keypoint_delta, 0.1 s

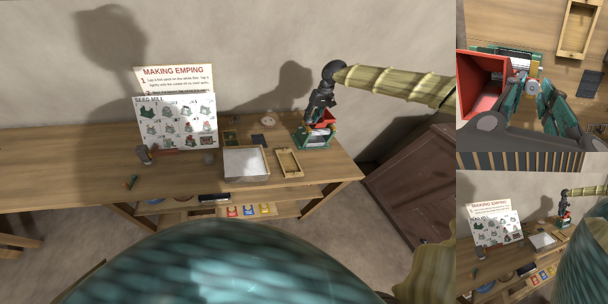R 433 498 648, 0 100 -1, -100 0 4, 31. Camera 675, 0 77 64, 100 0 0

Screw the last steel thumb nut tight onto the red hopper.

R500501501469499500530499498
